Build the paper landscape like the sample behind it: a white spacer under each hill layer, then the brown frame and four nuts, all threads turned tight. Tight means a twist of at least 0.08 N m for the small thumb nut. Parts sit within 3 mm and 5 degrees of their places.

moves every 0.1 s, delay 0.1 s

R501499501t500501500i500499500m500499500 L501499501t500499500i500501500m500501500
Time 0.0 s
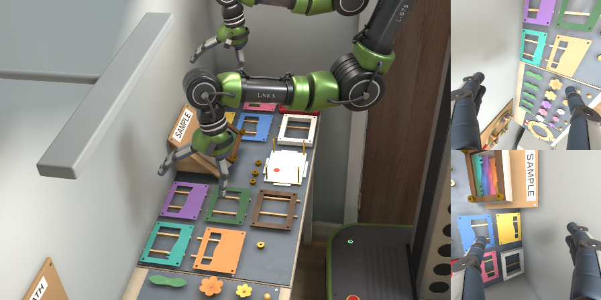C539 R472716615452588494413454514126t500425646i512574647m488574647e569671629 L460716493453588489588545485126t500575645i512426647m488426647e556671516

R503496505500505504500t500505500i500495500m500495500 L495495508499505503500t500495500i500505500m500505500
R504491511499512510500 L486490520498513507500i500505500m500505500
R508487520499521513500t500504500i500496500m500496500 L481486535497522510500t500495500i500505500m500505500
R511485529498526512500t500504500i500496500m500496500 L481483548497528510500t500495500i500504500m500504500
R513486538498530508500t500502500i500501500m500501500 L489484559497532507500t500499500i500501500m500501500
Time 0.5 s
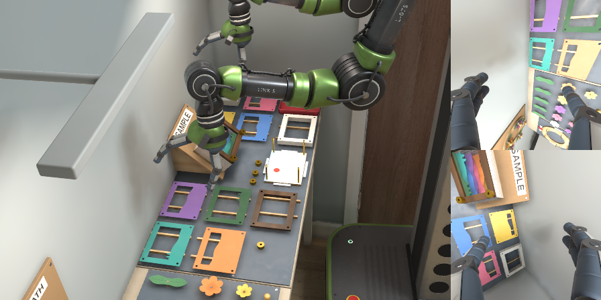C539 R473713620443582503422445528121t500430646i512568647m488568647e575673629 L455713501445584497580551469120t500569646i512432647m488432647e557671518

R513488545498533504500t500509502i500493501m500493501 L497485567497535503500t500490503i500507502m500507502
R513489548497537501500t500502500i500498500m500498500 L505487573496538500500t500498500i500502500m500502500
R515489550497539500500t500512502i500490502m500490502 L510487578495541498500t500489502i500508502m500508502
R519489549496542499500t500498499i500501499m500501499 L517486580495543498500t500480502i500515502m500515502
R524488547495544499500t500508501i500493501m500493501 L523485581494545498500t500503499i500498499m500498499
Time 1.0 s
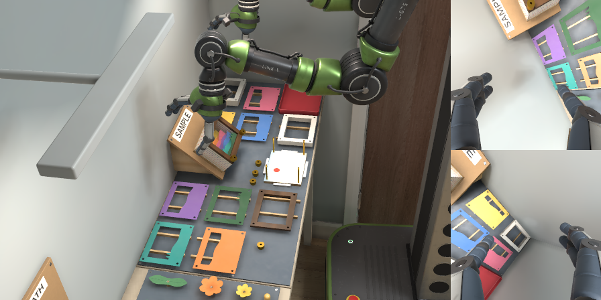C539 R480707641448580530451443566105t500439647i512562648m488562648e584675632 L457707533449583523548550428105t500560647i512438648m488438648e560673524

R530487542494545500500t500494498i500503498m500503498 L531485580493547498500
R535486535493546500500i500503499m500503499 L538485577492548497500t500514497
R538486527492547501500 L545485572491548497500
R539485519491549503500 L549485567490549498500
R539485510490549504500 L551486560490549499500
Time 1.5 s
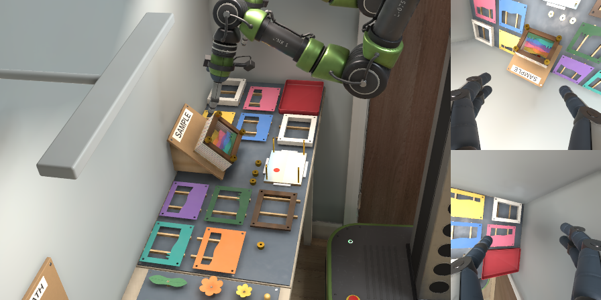C539 R496702657477585548508452588112t500435646i512564647m488564647e589676633 L474700568477589540487538408113t500565646i512436647m488436647e564673531

R539484502489548505500 L552485554489549500500
R539484498487546506500 L552485547489548502500
R539484498486545506500 L550484541489546503500
R537485498485543507500 L548485534488544504500
R534485497485541507500 L546485529488542504500
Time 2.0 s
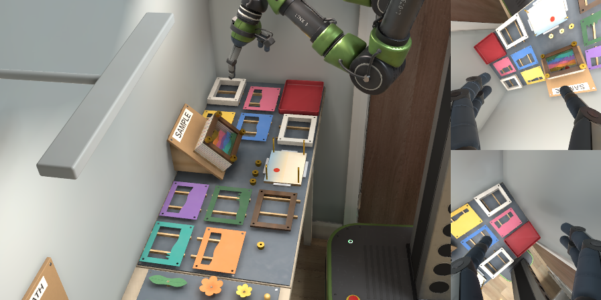C539 R513695658502592538570471565113t500434645i512564647m488564647e599677632 L498694589502595531426522437113t500566646i512436647m488436647e571674535

R530484495485538507500 L543486524488540505500
R526484493485535506500 L539486519489537505500
R522485490486532506500 L534486515489534506500
R518485488487528506500 L530487511490530506500
R514486487488524506500 L526488509491526505500
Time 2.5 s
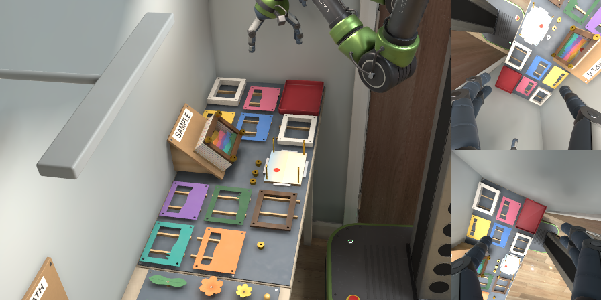C539 R525689654506599513597491521113t500434645i512564647m488564647e609677630 L516688598505599510401506487113t500566646i512436647m488436647e576675536

R511487487489520506500 L522490506492522505500
R508490490492514504500 L515492504495515503500
R505495494496508502500 L509496502498508502500
R502498498
L501499499
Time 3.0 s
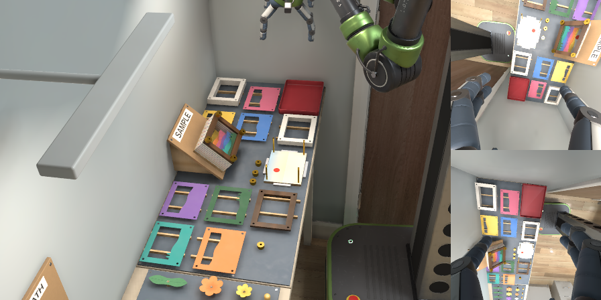C539 R529684650500600500600500497113t500434645i512564647m488564647e615676628 L523684600500600500401500513113t500566646i512436647m488436647e579675536

hold
hold
hold
R502499499
R503499498 L503499499
hold
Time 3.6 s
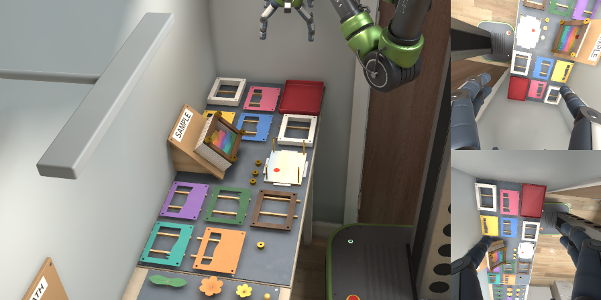C539 R528684650500600500600500497113t500434645i512564647m488564647e615676628 L523684600500600501401500513113t500566646i512436647m488436647e579675536

hold
hold
B500501500
B500505499
B501514498
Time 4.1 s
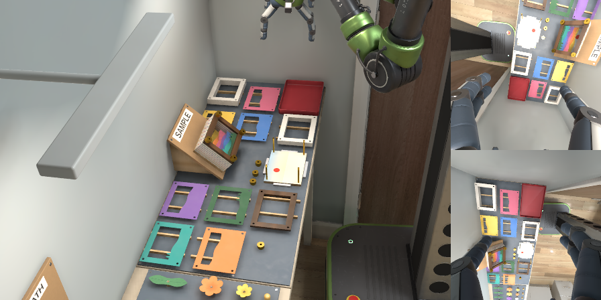C539 R529684649500600500600500497113t500434645i512564647m488564647e615676627 L524684600500600500401500513113t500566646i512436647m488436647e580675536

L502499497500500500500 B501524496
B501533495
B502540494
R501498495 B503548493
B503554492
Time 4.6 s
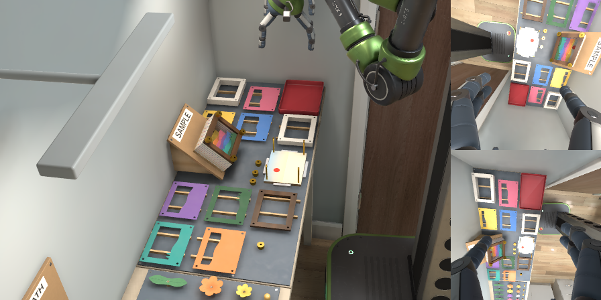C539 R527684635500600500600500495113t500434645i512564647m488564647e613676614 L522684585500600500401500514113t500566646i512436647m488436647e577676523

L500500500 B503559491
B503563490
B503566490
B503567490
B503567490
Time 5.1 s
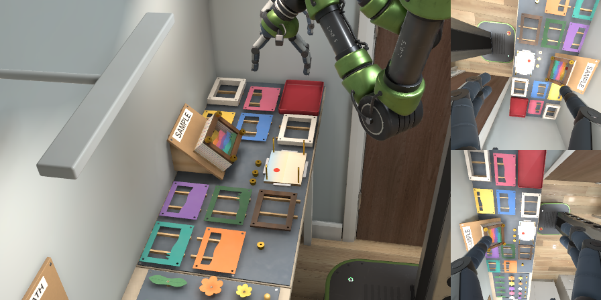C539 R523684605500600500600500492113t500434645i512564647m488564647e609676582 L515684556500600500402500518113t500566646i512436647m488436647e569675492

B503566490
B503564490
B503560491
B503554492
B503548493
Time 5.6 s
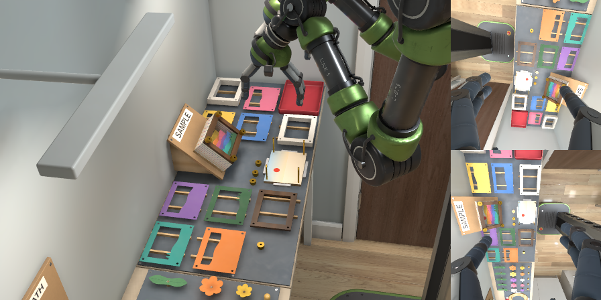C539 R518684573500600500599500488113t500434645i512564647m488564647e602676547 L508684524500600501402500521113t500566646i512436647m488436647e559675459

B502541494
B501533495
B501524496
B501515497
hold
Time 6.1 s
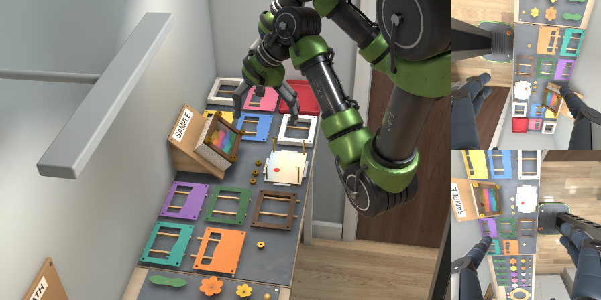C539 R514684557500600500599500486113t500434645i512564647m488564647e598676527 L504684508500600501403500523113t500566646i512436647m488436647e553675440

hold
hold
hold
hold
hold
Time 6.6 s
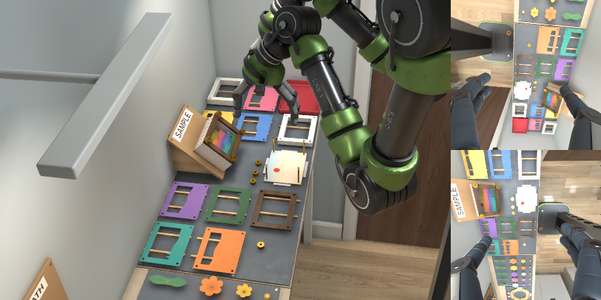C539 R515684558500600500599500486113t500434645i512564647m488564647e598676526 L504684509500600500403500524113t500566646i512436647m488436647e552675439

hold
R501502498 L501502498
R501506500e500507500 L501506500e500507500
R501512501e499513500 L501512501e500513501
R501517500e498520501 L501517500e499519501
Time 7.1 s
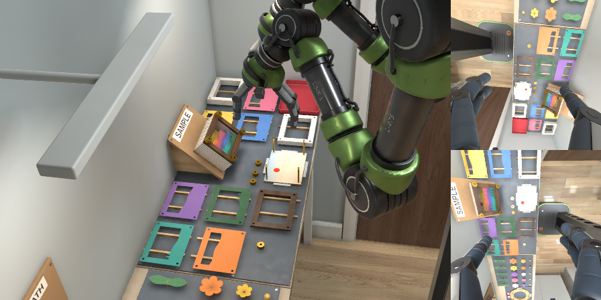C539 R514686557500600500599500486113t500434645i512564647m488564647e598676526 L504686508500600500403500524113t500566646i512436647m488436647e553676439

R501522499e500523500 L501522499e500522500
R501527498e502524499 L501527499e501525498
R501530498e504525499 L501530499e501526497
R501529499e503525499 L501529499e501526498
R501526499e501525499 L501526499e501525499
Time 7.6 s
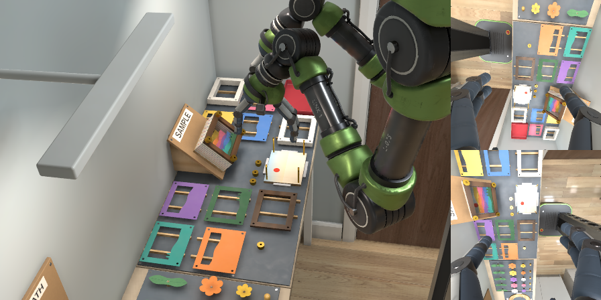C539 R514697557500600500599500486113t500434645i512564647m488564647e599686526 L504697509500600500403500523113t500566646i512436647m488436647e553686439

R501524500e500525500 L501525499e500525499
R501523500e499525500 L501523499e500525500
R501524499e500525500 L501524499e500525500
R501524499e501525500 L501524499e500525500
R502524499e500525500 L501524499e500525500
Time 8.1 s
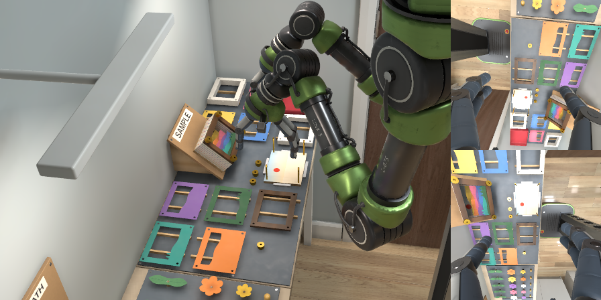C539 R514709557500600500599500486113t500434645i512564647m488564647e599697526 L504709509500600500403500524113t500566646i512436647m488436647e553697438

R502525499e500525500 L501525499e500525500
R501524499e499525500 L501524499e500525500
R501523499e499525501 L501523499e500525501
R501523499e499525500 L501523499e500525500
R501524499e500525500 L501524499e500525500
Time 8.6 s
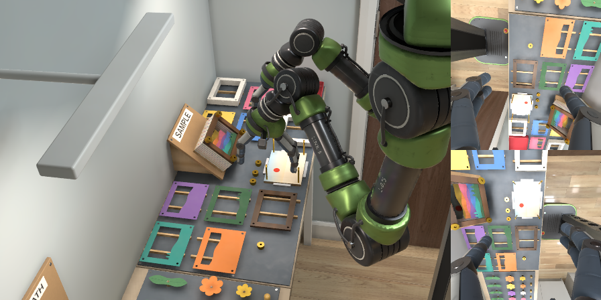C539 R515720557500600500599500486113t500434645i512564647m488564647e599709526 L504720508500600500403500524113t500566646i512436647m488436647e553708438

R501524499e500525500 L501524499e500525500
R501524499e499525500 L501524499e500525500
R501525499e500525500 L501525499e500525500
R501524499e499525500 L501524500e500525500
R501524499e500525500 L501525499e500525500
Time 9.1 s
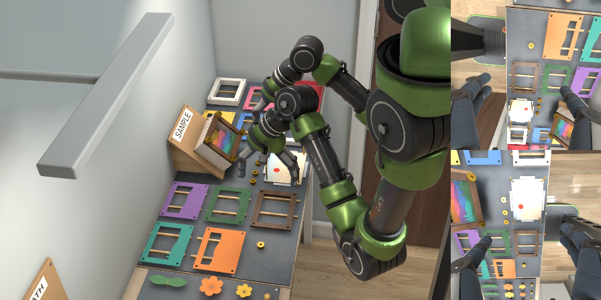C539 R515731557500600500599500486113t500434645i512564647m488564647e599720526 L504731508500600500403500524113t500566646i512436647m488436647e553720438

R501523499e499525500 L501523499e500525500
R501524500e500525500 L501525499e500525500
R501524500e499525500 L501524499e500525500
R501523499e499525501 L501523499e499525501
R501519499e496526502 L501519499e498525503
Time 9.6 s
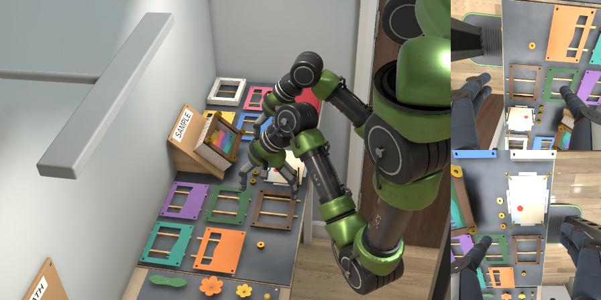C539 R515742557500600500599500486113t500434645i512564647m488564647e599731525 L504742508500600500403500524113t500566646i512436647m488436647e553731438

R501514499e496521502 L501514500e498520504
R501508499e497513501 L501508500e499512502
hold
hold
hold
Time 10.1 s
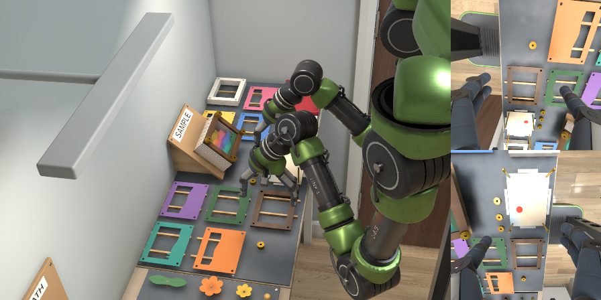C539 R515747557500600500599500486113t500434645i512564647m488564647e598739526 L504747509500600500403500524113t500566646i512436647m488436647e552738439

R502501504 L496503496
R503502511 L489507493
R507503523500501500500 L478513487
R510504533500502500500 L468519481
R514506545500503500500 L458525475
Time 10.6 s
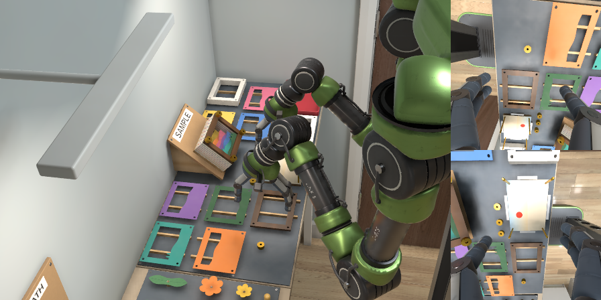C539 R516748562500600500599500486113t500434645i512564647m488564647e597739525 L499750506500600500403500524113t500566646i512436647m488436647e552739438

R516507553 L453529472
R517508558501503500500 L453528473500499501500
R517508560501503500500 L458525476
R517509559501503500500 L465520480
R517510556501503500500 L473516484
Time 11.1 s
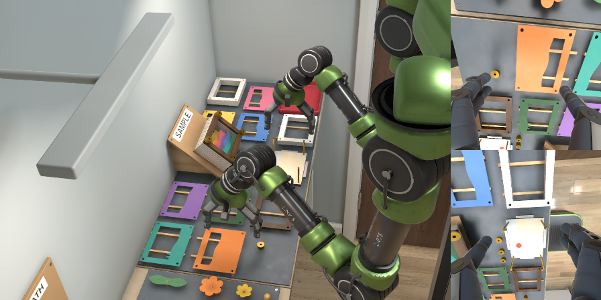C539 R524751587500600500598500481113t500434645i512564647m488564647e590740526 L478762496501600500403501523113t500566646i512436647m488436647e550739434

R515513548 L481511488
R512516540501502500500 L488507492
R509518529
R506518521501502500500
R504515512
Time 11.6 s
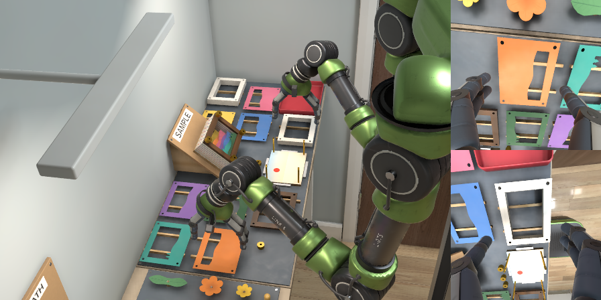C539 R530758606500600500598500478113t500434645i512564647m488564647e585740533 L471766492500600500403500523113t500566646i512435647m488435647e549739434

R503510507
R502505503
hold
hold
R500499499
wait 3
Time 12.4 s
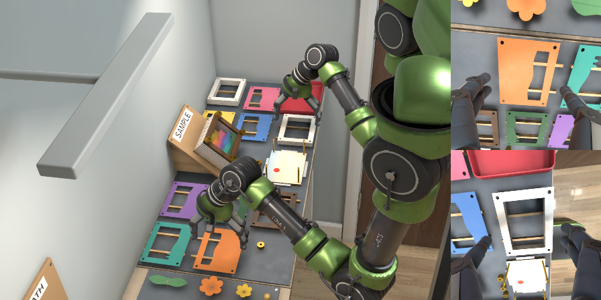C539 R531762609500600500597500477113t500434645i512564647m488564647e585740534 L471766492500600500403500523113t500566646i512435647m488435647e549739434

hold
hold
R500499499 L500500500
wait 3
R501503501
R502508502
R502514502500499501500
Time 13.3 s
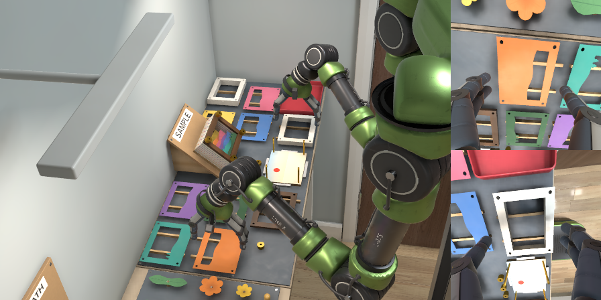C539 R531763609500600500597500477113t500434645i512564647m488564647e584740534 L471766492500600500403500523113t500566646i512435647m488435647e549739434

R502517502
R502517501
R502514500500500500500
R501510499
R501506499
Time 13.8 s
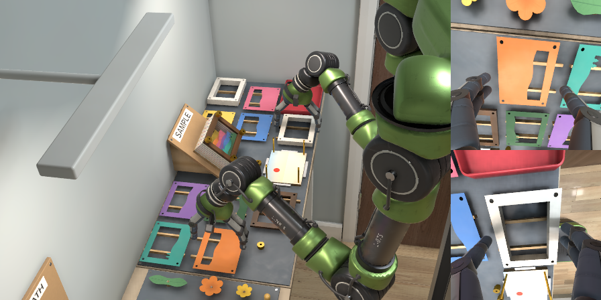C539 R531770610500600500598500478113t500434645i512564647m488564647e585740532 L471766492500600500403500523113t500566646i512435647m488435647e549739434

R501503499
R501501499
hold
Rt500504500i500496500m500496500
Rt500503500i500498500m500498500
Rt500507501i500496501m500496501
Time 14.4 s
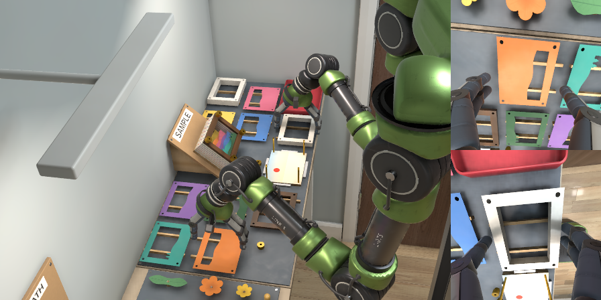C539 R531771610500600500598500478112t500435645i512564647m488564647e586740532 L471766492500600500403500523113t500566646i512435647m488435647e549739434

Rt500501500i500499500m500499500
Rt500504501i500497501m500497501
Rt500505501i500495501m500495501
hold
R501495499
R501490499i500496500m500496500
R500480499
R500472498
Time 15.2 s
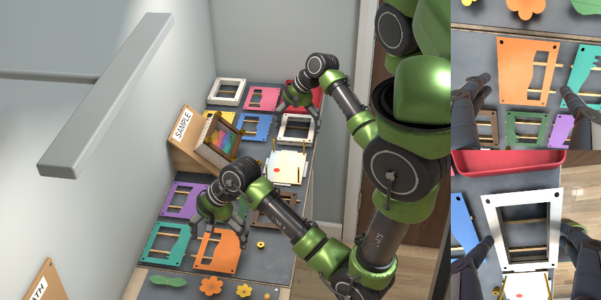C539 R531770610500600500598500478105t500439646i512561647m488561647e585740532 L471766492500600500403500523113t500566646i512435647m488435647e549739434

R498465493
R496464485
R492471472
R489481461
R488489455
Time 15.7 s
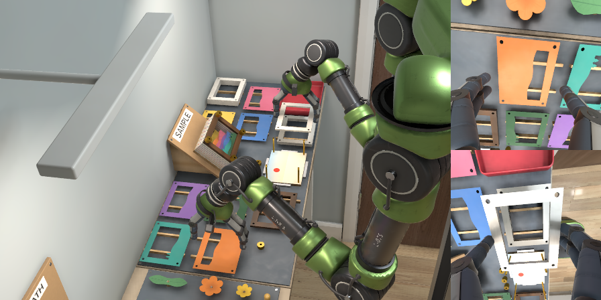C539 R529756605500600501598501478105t500439646i512561647m488561647e584740534 L471766492500600500403500523113t500566646i512435647m488435647e549739434

R488493456
R489496462
R491497469
R494498479
R497499486
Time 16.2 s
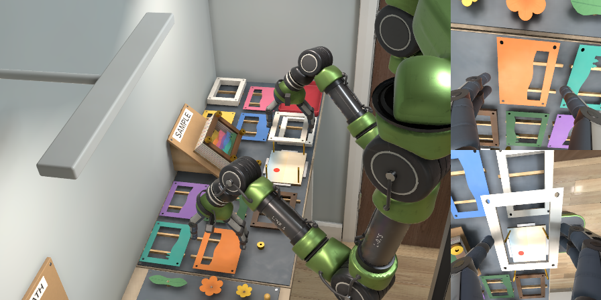C539 R523753588500600501598500478105t500439646i512561647m488561647e590740527 L471766492500600500403500523113t500566646i512435647m488435647e549739434

R499499493
hold
hold
hold
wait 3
R500500494
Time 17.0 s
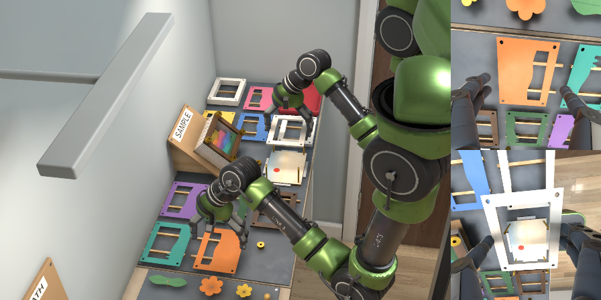C539 R522753584500600500598500478105t500439646i512561647m488561647e591740526 L471766492500600500403500523113t500566646i512435647m488435647e549739434

R499501487
R497503476
R495504468
R495506465
R496509469
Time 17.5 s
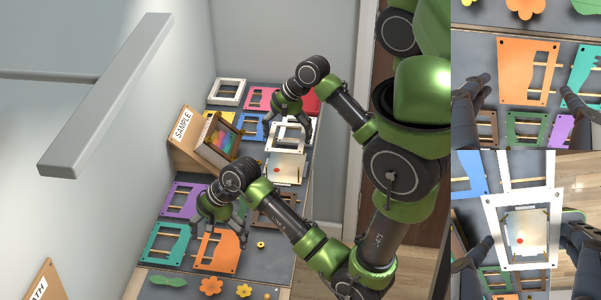C539 R520754576500600500598500478105t500439646i512561647m488561647e595739523 L471766492500600500403500523113t500566646i512435647m488435647e549739434

R498510478
R499510487
R500508494
R500506498
R500506499
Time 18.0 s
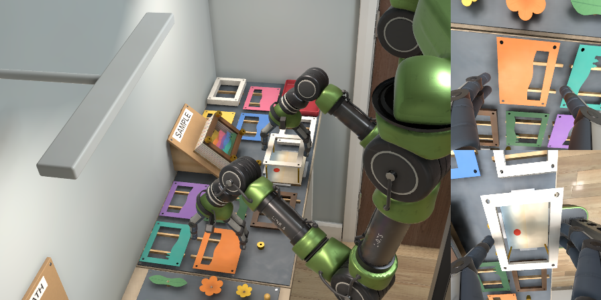C539 R519759569500600500598500478105t500439646i512561647m488561647e602738521 L471766492500600500403500523113t500566646i512435647m488435647e549739434

R501506499
hold
hold
hold
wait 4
R501504499
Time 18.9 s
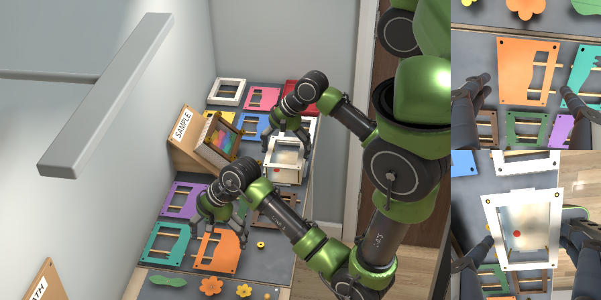C539 R519761568500600500598500478105t500439646i512561647m488561647e603738520 L471766492500600500403500523113t500566646i512435647m488435647e549739434

R501509499
R501518499
R500523500
R501525500
R501522500
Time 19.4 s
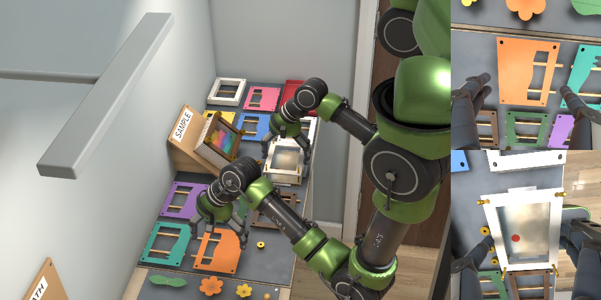C539 R519767568500600500598500478105t500439646i512561647m488561647e604737519 L471766492500600500403500523113t500566646i512435647m488435647e549739434

R501516499
R501510499t500503501i500497501m500497501
Rt500501500i500499500m500499500
Rt500499500i500501500m500501500
R500500500t500498500i500502500m500502500
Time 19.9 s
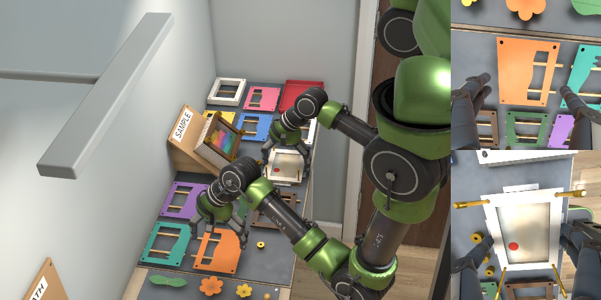C539 R519773568500600500598500478106t500438646i512561647m488561647e606737517 L471766492500600500403500523113t500566646i512435647m488435647e549739434

Rt500497500i500503500m500503500
Rt500498500
Ri500502500m500502500
hold
R501499499i500502500
R501494499m500501500
R501487499m500501500
R501474500i500499500
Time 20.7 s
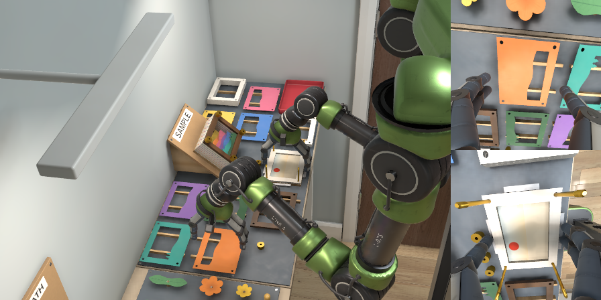C539 R519773568500600500598500478112t500436646i512565647m488564647e606737518 L471766492500600500403500523113t500566646i512435647m488435647e549739434

R501464501t500499500i500499500
R501460507
R501465516
R501477533
R501489548
